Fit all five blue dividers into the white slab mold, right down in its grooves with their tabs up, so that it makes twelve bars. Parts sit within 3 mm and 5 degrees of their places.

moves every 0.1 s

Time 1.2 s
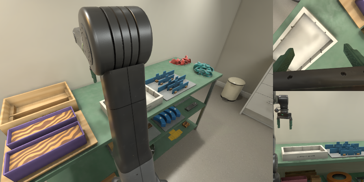C535 R463588396500600500400500506110e492515309

R501499499
B501498501
B502493503
R501500500 B504487505
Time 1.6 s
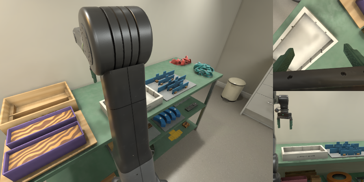C535 R463588396500600500400500506110e492515309

B506480507
B507473510
B509467513
B511461515
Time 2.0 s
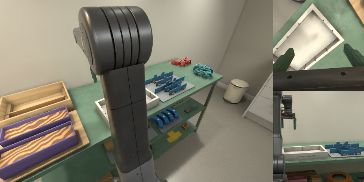C535 R463588396500600500400500506110e490515309

B513456517
B515451519
B516447520
B517443522
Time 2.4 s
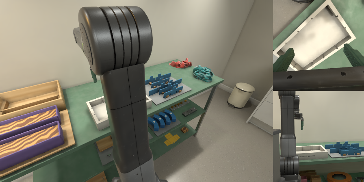C535 R463588396500600500400500506110e489515308

B519439523
B520436524
B520434525
B520432526
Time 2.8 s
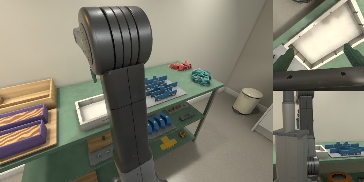C535 R463588396500600500400500506110e488515308

B521431527
B521431527
B521432526
B521433526
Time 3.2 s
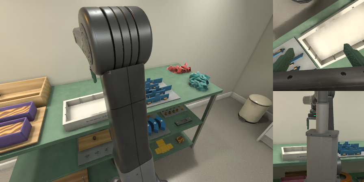C535 R463588396500600500400500506110e488515308

B520434526
B519437525
B518440523
B517443521
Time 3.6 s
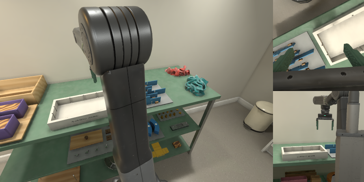C535 R463588396500600500400500506110e489515308

B516447520
B515451519
B513457517
B511462514
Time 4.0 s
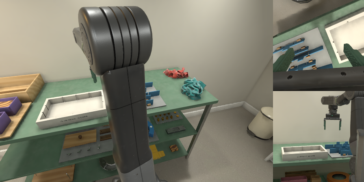C535 R463588396500600500400500506110e489515308

B509468512
B507474510
B506481508
B504487505
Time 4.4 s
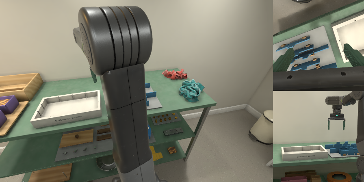C535 R463588396500600500400500506110e491515309

hold
hold
hold
hold
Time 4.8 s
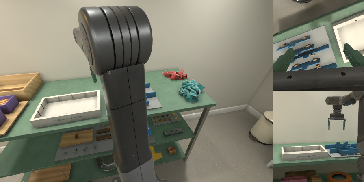C535 R463588396500600500400500506110e492515309

hold
R502500503500497499483
R504502507499494497466
R507504514498489494500
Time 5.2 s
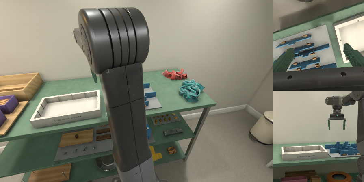C535 R464589398503600499400503499110e491515311

R509507521498484492460
R512510528497478489460
R515512534495473486460
R516515538494471485469
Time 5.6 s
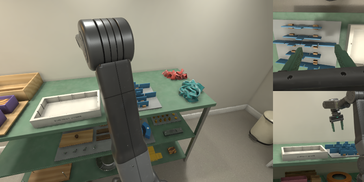C535 R470593411522598497409519464068e485520324

R516516539493471485460
R516517539492471485466
R516519539491471485500
R516520540490471485500
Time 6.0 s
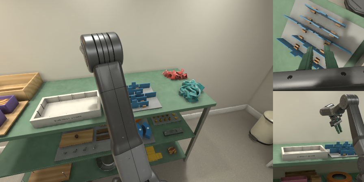C535 R477602429544590498439528426024e477530341

R516521540489471484500
R516523540488472484500
R515525540487472484500
R515525540486473485500
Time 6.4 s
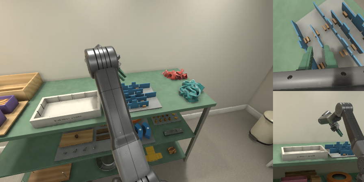C535 R483612447563577504482520404024e471544357

R514525538487474485500
R512523533489478487500
R509518526491482489500
R507512518494488493500
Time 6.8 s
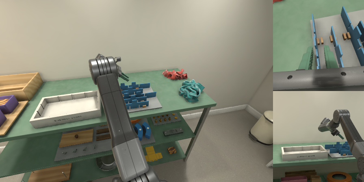C535 R488622460574566512514503401024e469557367

R504507510496493496500
R502503504
R501500501500499499500
hold
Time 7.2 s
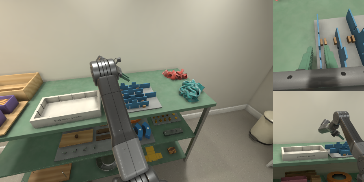C535 R488623462575564514518500402024e468560370

hold
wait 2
R502498498
hold
hold
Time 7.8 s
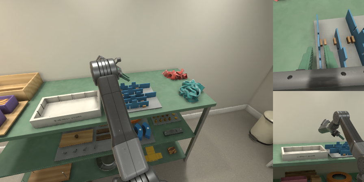C535 R489623462575565514518500402024e469560370

hold
R508505500
R515512501500499501500
R520517502
R521517503
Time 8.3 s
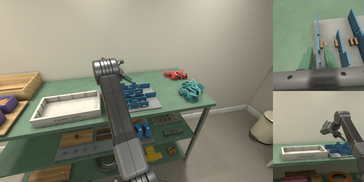C535 R494627463575565514519500402024e471560371

R517515502
R513511501
R507505500
hold
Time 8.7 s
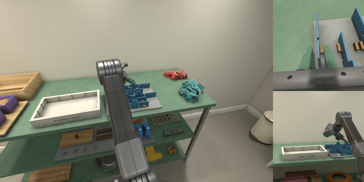C535 R499633464574565514519500402024e473561372

hold
R500499499501500500476
hold
R501499499500500500500
hold
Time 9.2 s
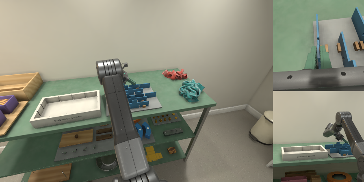C535 R499633464575565515519500402005e473561372

hold
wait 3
R501493499
R500486499
R500476499
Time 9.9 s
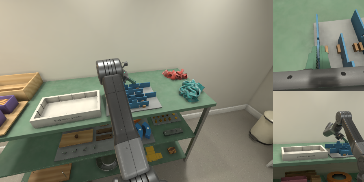C535 R499630464575565515519500402004e474560372

R500467498500499500500
R498463497500497500500
R494465495500494500500
R489473494500490500500
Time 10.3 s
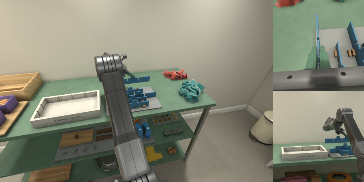C535 R498616463574565518524500403004e474553367

R485482494500487500500
R481491494500484500500
R476496493500481501500
R470498491500477501500
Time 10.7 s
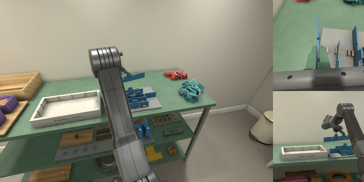C535 R489611461567565535546500411004e474544357

R467499489500475500500
R465499488500473500500
R464499487500472500500
R464499485501471500500
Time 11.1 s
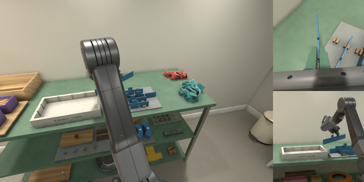C535 R473611457549564559578499437004e474534345

R463500485501471500500
R463500484501471501500
R463500483501470501500
R463499482501470500500
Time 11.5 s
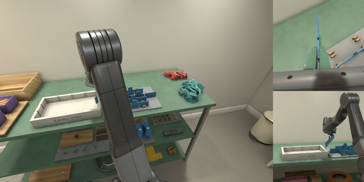C535 R456611450518563575597500476004e477527335

R463499481501470500500
R462499480501470501500
R462499480501470501500
R462499480501470501500
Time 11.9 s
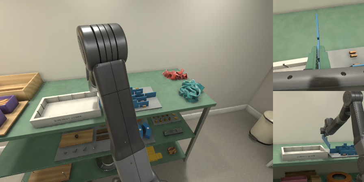C535 R439611442483562577598500521004e481523330

R462499480500470500500
R462499479500470500500
R463499478499470500500
R464499479499470500500
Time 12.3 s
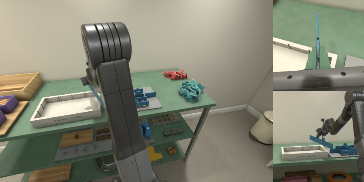C535 R422611433452562562579499562004e484523330

R464499479499470500500
R463499479499471500500
R464498480499471499500
R464498480500471499500
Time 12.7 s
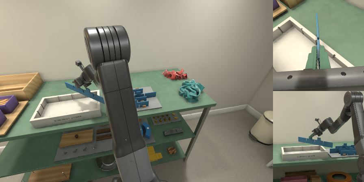C535 R405612423431564534544500590004e482526336

R466498480500472499500
R468499481500473499500
R470499484500475500500
R474500488500478500500
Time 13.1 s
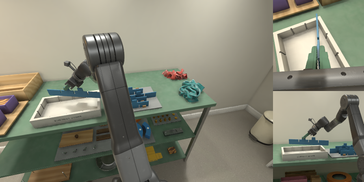C535 R391612415424565504505500600004e477532343

R478501490500481500500
R482502493500485500500
R486502497500488500500
R491501501500492500500
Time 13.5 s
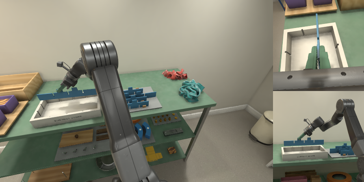C535 R382613412426565486481500598004e472539350

R494500503500495500500
hold
hold
R501498499500500500500
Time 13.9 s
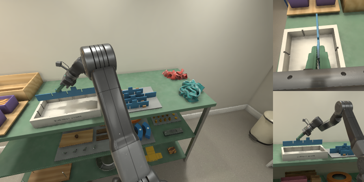C535 R380614413427566482477500597004e470541353

hold
hold
R501503499500499500500
R502508500
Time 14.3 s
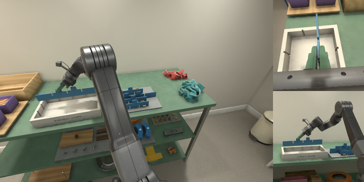C535 R380614413427566482476500597004e470542353

R502511500
R502511499
R501510499
R501509499
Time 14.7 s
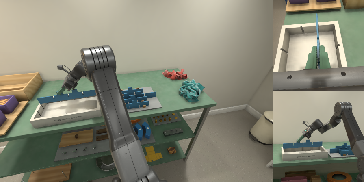C535 R381619413427566481476500597004e469543355

R501508499
R501508498
R501509498
R501510499
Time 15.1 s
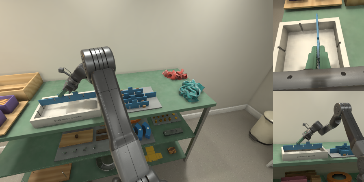C535 R381624413427566482476500597004e469545356

R501511500
R501512499
R501512499
R501511499
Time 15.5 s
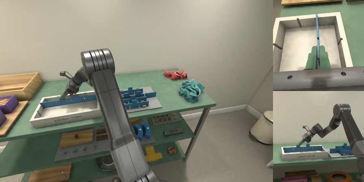C535 R381629413427566481476500597004e468547358

R501508499
R501506499
hold
R501502499
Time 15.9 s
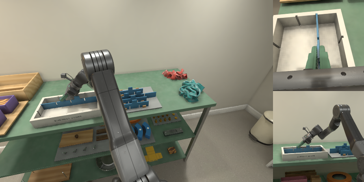C535 R381632413426565482476500597004e467548359

hold
hold
R501499499500500500500
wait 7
R501499499500500500519
hold
hold
hold
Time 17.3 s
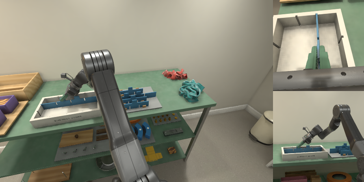C535 R381632413426565481476500597008e467548358

hold
hold
R501497499
R501493499
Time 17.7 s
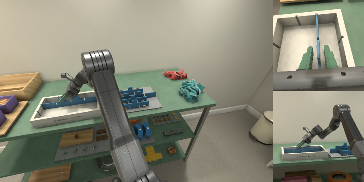C535 R381631413427565481476500597023e467548358

R501488499501500500500
R503479498501502500500
R506473499500505500500
R512476502500510500500
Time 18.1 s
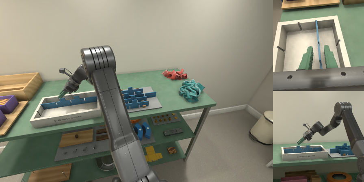C535 R382622414426565486481500598023e470543355

R517483505500515500500
R523490509500520499500
R528496513500524499500
R534498516500528499500
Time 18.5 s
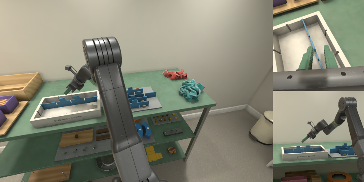C535 R393619418426566510514500599023e476534347

R539499517500532499500
R542499517500534500500
R544499516501535500500
R546499515501536499500
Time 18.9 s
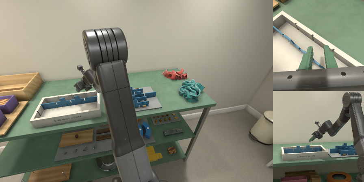C535 R411619426440566545560500580023e481527337

R548499513500536499500
R549499512500536499500
R549500511501537499500
R550500509501537499500
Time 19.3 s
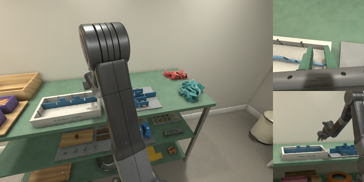C535 R432619431472566570593500537023e482523330

R551500506500537500500
R552500504500537500500
R552499503500537499500
R551499502500537499500
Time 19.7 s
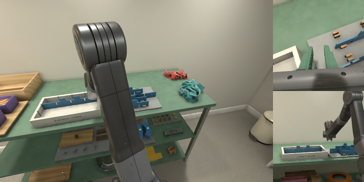C535 R455619433513567574598500483023e480522327

R550500500500536499500
R550500499500536500500
R550500498500536500500
R548500497500536500500
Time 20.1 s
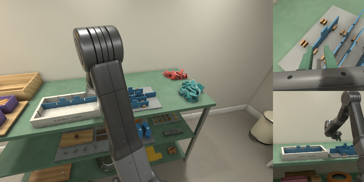C535 R477619432548567557576500435023e478525332

R546502496500535500500
R541504497500532499500
R534505497500528499500
R526505498500522500500
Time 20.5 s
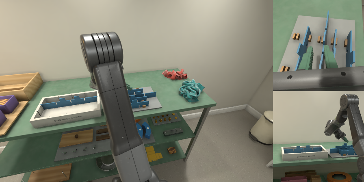C535 R493621431568567530540500408023e477530341

R519505499500517500500
R512504499500513500500
R505502500500508500500
R502500500
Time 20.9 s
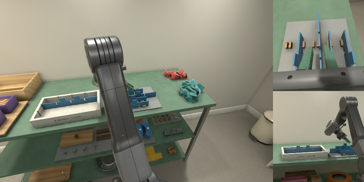C535 R498623431572567518524500403023e477534346

R501500499500501500500
hold
hold
R507505501
R515512502
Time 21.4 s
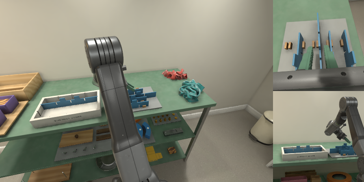C535 R499624431572567518524500403023e477534347

R520517503
R520517503
R517514503
R512510502
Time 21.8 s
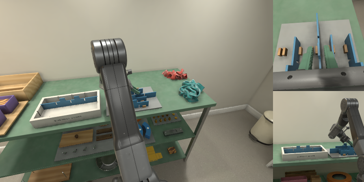C535 R506631433572567518524500403023e480537351

R506505500
hold
R500499499
R500499500500500500477
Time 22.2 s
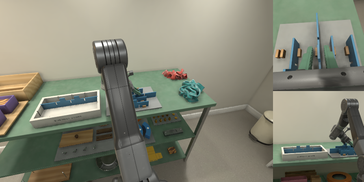C535 R508633433572567518524500403023e480537352

hold
R501499499
hold
hold
